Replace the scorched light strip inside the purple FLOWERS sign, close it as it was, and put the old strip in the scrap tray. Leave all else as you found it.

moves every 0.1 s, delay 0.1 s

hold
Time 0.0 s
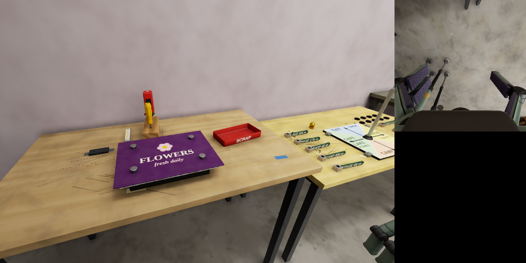C529 R597586293500600500600500501120e580557210

Re502505501
Re506513505
hold
hold
hold
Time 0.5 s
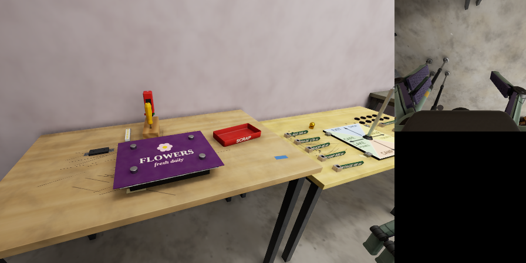C529 R597586293500600500600500500120e582561211

hold
B507497507
B519493520
B533488535
B545484548
B554482556
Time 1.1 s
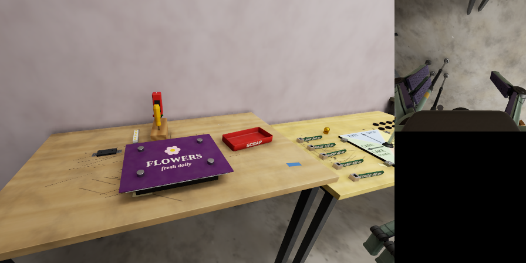C529 R597586293500600500600500501120e581561207

B556481558
B554482556
B547484550
B538487541
B525491527
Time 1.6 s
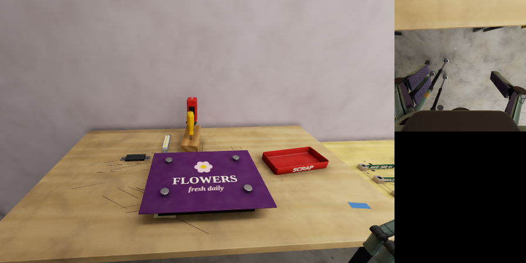C529 R597586293500600500600500501120e581560208

B510497511
hold
hold
hold
hold
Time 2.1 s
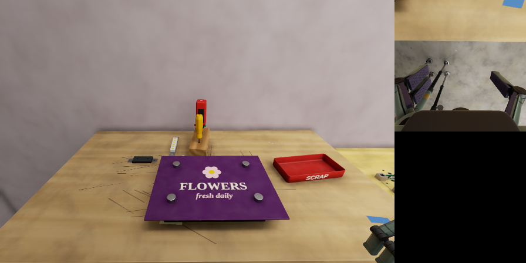C529 R597586293500600500600500500120e582561212

hold
hold
R491499507500509500460e494481500
R481498515500520500460e492471503
R470495524500532500460e494470512
R463495530500541500500e500479521
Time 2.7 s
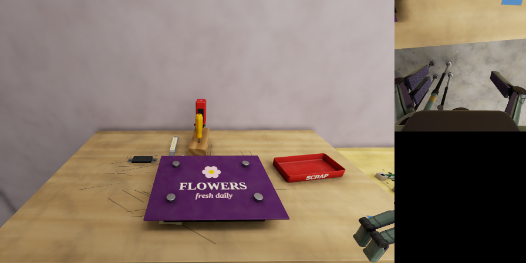C529 R593585296500600500599500487120e580554212

R459494533500545500500e505488529
R457494535501546500500e507494535
R457494535501546501460e506495537
R457494534501546501460e507498541
R457494534500547501460e506499545
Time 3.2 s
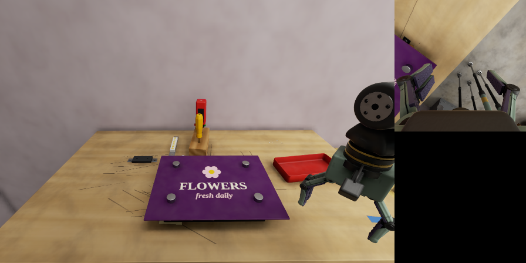C529 R572582313501600500559499419105e582546227

R458495535500547500460e503499547
R460495533500544500460e499498545
R461494531501542500466e497498543
R471496523501533500500e498501533
R481498515501522501500e499504523
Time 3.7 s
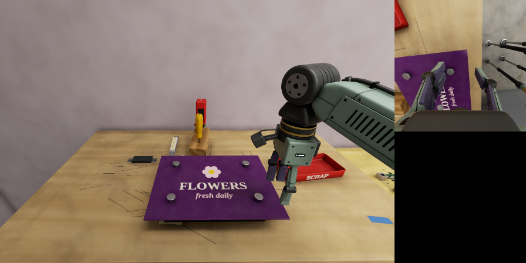C529 R550579331501600499481499402060e582545252

R491499508501511501500e500505512
Re500503504
R500499500500501500500
hold
hold
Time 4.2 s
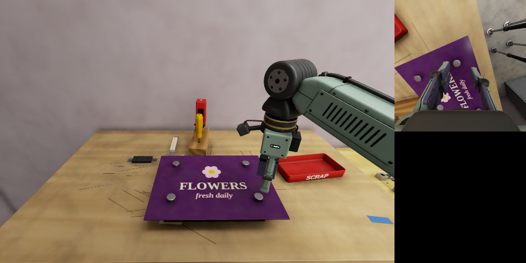C529 R545578335500600500461500408044e582546258

R500512503500499500496
R500523506
R500532507
R499534507
R499529505
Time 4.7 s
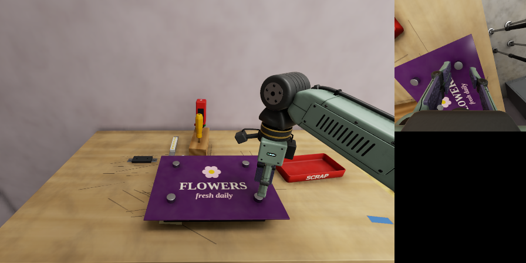C529 R545587337500600500462500408040e583550260

R499522502
R500511500
R500504500
hold
R500500500500500500460
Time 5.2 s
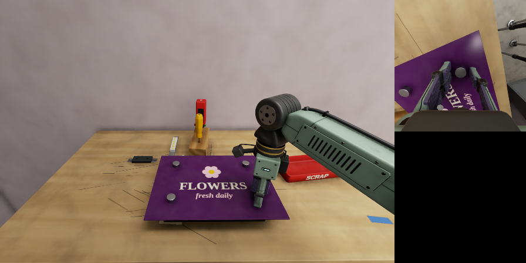C529 R544596339500600500462500408040e585555261

hold
hold
hold
hold
hold
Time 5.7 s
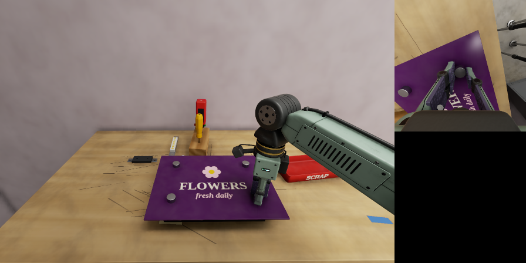C529 R544596339500600500462500407023e585555261

hold
hold
hold
hold
R501500501500477500500e502505501
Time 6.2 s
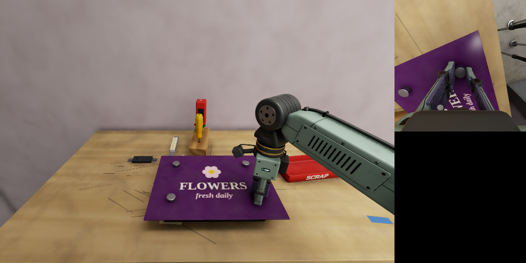C529 R544596339500600500462500407023e585555261

R501500501500454500500e501501500
R501500501500444501500e501503501
R501500501500443501500e499498499
R501500501500442500500e500502501
R501500501501443500500e500501501
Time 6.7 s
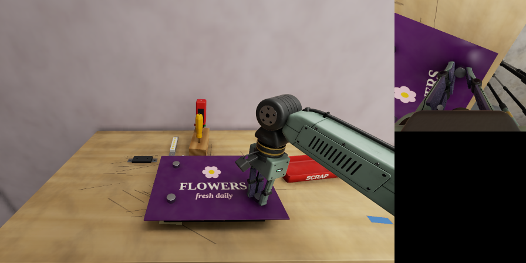C529 R544596339500600500543500410023e585555261

R501500501501443500500e501503501
R501500501501446500510e500501501
R500500501500465500500
R500500501500486500500
Re500499499
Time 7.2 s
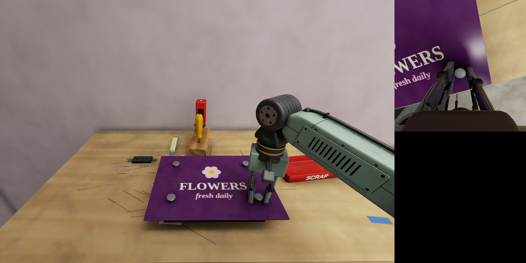C529 R544596339500600500595500469030e585557261

R501500500
R505500499
R508500498
hold
R503500498
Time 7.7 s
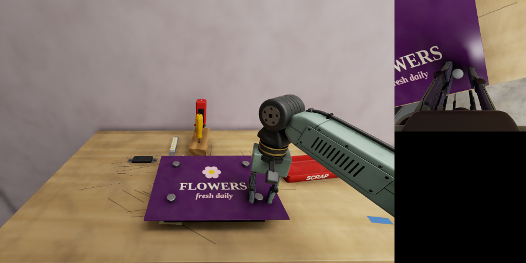C529 R546596338499600500596501470034e586557260

hold
hold
hold
R500499489
R496499481
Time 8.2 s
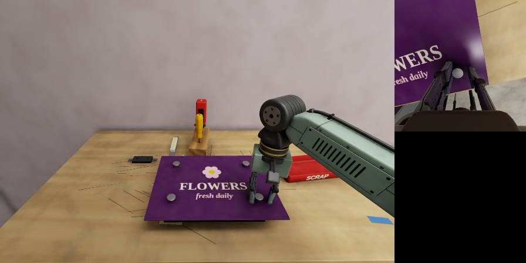C529 R546596338499600500595501470034e586557260

R490500485e500496492
R487500498
R492500512
R501500522
R507500526
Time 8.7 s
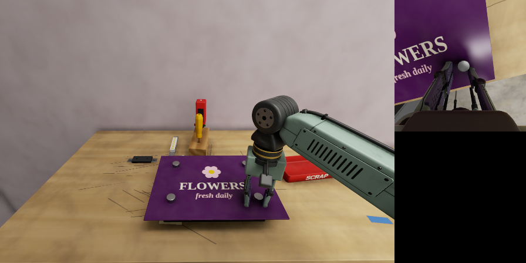C529 R542596336500600499595499470034e585556260

R507500526
R510500514e499499504
R514500500
R509499487
R499500478
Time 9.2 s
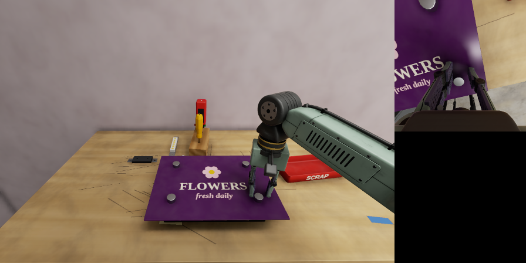C529 R547596343499600500595500470034e584556264

R495500473
R494500474
R490500485
R487500498
R492500513e496494514
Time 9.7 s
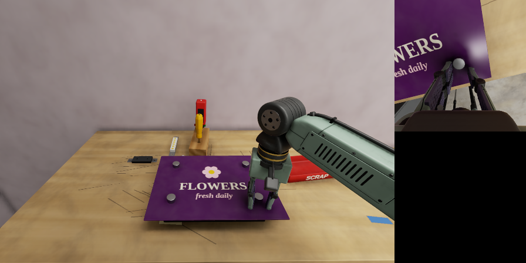C529 R543596333500600500595500470033e586557257

R501500522e495495518
R507500526e496498517
R506500526
R510500515
R514500501
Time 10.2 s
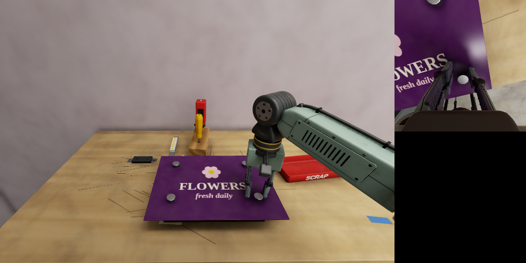C529 R544596344500600499595500470033e584555265

R509500486
R499499478
R495499473e504498478
R494500474
R490500485
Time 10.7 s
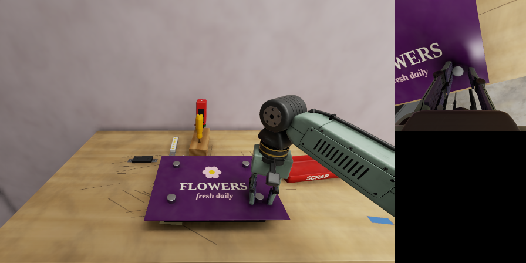C529 R545596336499600501595501470034e586557258

R487500498
R492499513
R501500522
R506500526e495497518
R506500526
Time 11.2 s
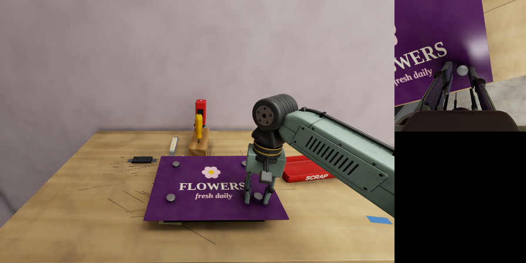C529 R543596339500600499595500470034e585556262

R510500515
R515500501
R509500486
R499499478
R495499473
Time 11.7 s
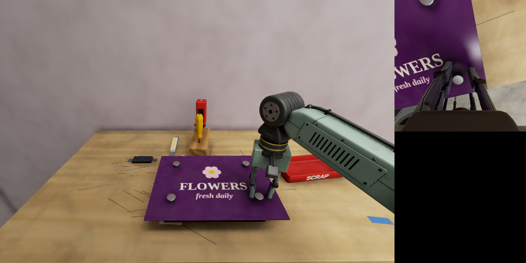C529 R547596341499600500595501470034e585556263

R494500475e502497481
R490500485
R487500498
R492500512
R501500522
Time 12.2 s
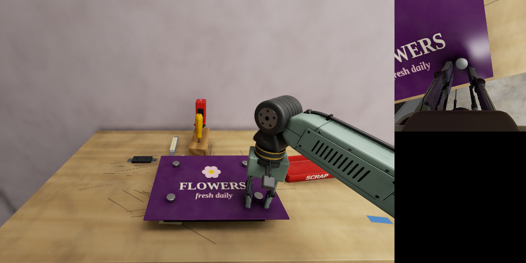C529 R541595334500600500595500470033e586555257

R506500526
R506500526
R510500515e499500506
R514500500e502500492
R509499486
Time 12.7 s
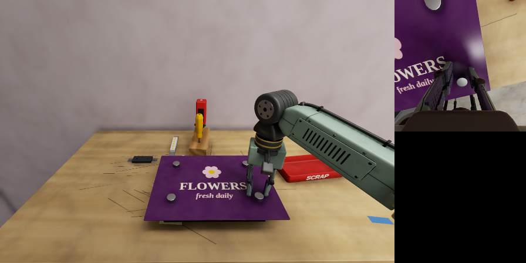C529 R546596344500600499595500470033e584555265

R500499480
R499500484
R501500492
hold
hold
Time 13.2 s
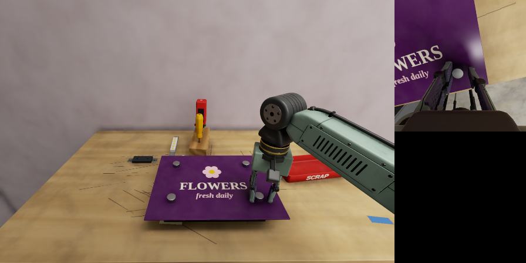C529 R546595338499600500595501470034e586556260

R499500500
R495500501500503499500
R495500501500521499500e496488500
R497500501500536500500e495482496
R500499500500528500500
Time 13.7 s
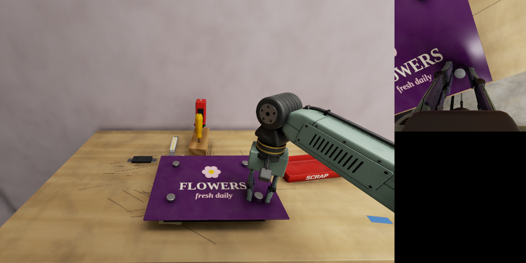C529 R544595339500600500587500451033e585554260

R501499500500510500500
hold
R500500500500500500479
hold
hold
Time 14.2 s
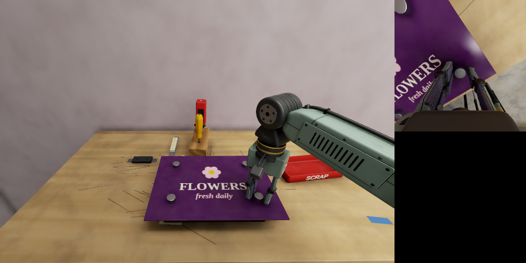C529 R544596339500600500578500437031e584551259

hold
hold
hold
hold
hold
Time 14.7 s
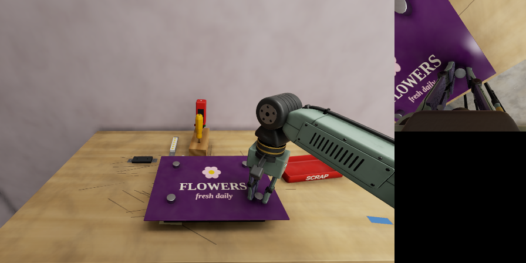C529 R544596339500600500578500437023e584551259

R500500500500496500500
R500500500500477500500
R500500500500456500500e505519507
R500500500500446500500e502510504
R500500500500445500500e500503503
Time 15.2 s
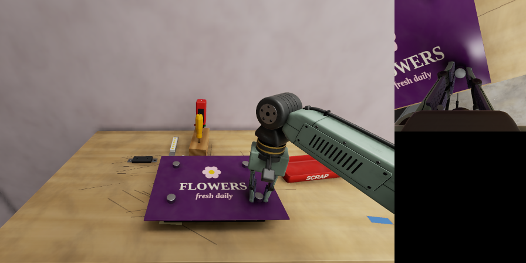C529 R544595339500600500597500475023e585555260

R500500500500444500500e500499500
R500499500500443500500e500500500
R501499500500443500500e499497499
R501499500500444500500e500500500
R501499500500444500500e500499500
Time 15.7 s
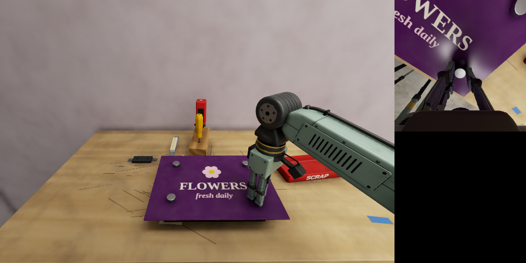C529 R544595339500600500571500571023e585555261

R501499500500444500500e500500501
R501499500500443500500e500499499
R501499500500443500500e500500500
R501499501500444500500e500499499
R501499501501444500500e500500500
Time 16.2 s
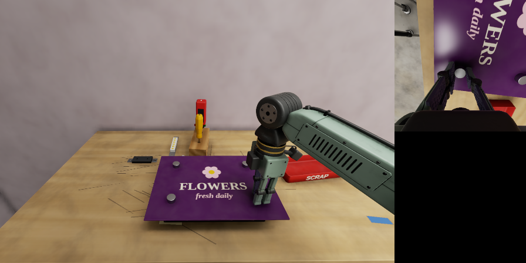C529 R544595339500600500476500597023e585556261

R501499501501444500500e499498500
R501499501501444500500e500500500
R501499501501444500500e499498500
R501499501501443500500e500500500
R501499502501444500500e502508503
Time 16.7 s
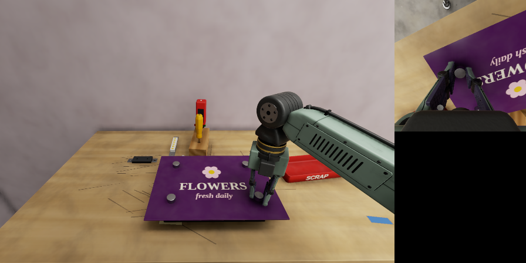C529 R544595338499600500404500530023e585555261

R501500501501447500500
R500500501501465499500
hold
R500500501500498500500
hold
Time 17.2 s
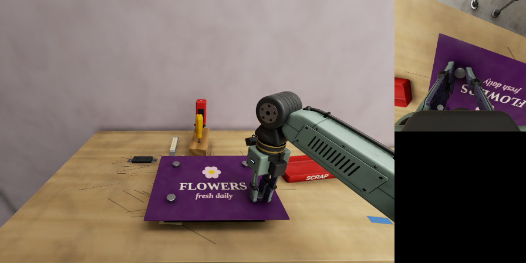C529 R544595338500600500405500469023e586560263

hold
R501491501501502500500e498492499
R501484501501504500500e497488498
R503486501500511500500e497488498
R506493500500521500500e498490495
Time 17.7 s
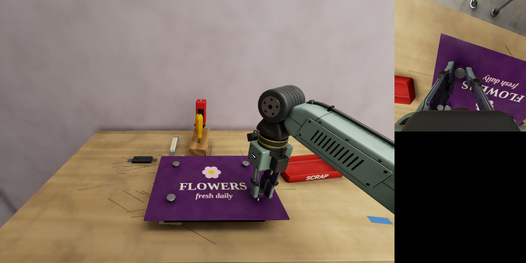C529 R545591339500600500404500473023e586558263

R511499501500533500500e498489491
R514501500500542500500e498487487
R515501501500546500500e497485488
R515500501500547500500e496484488
R515501501500548500500e495484489
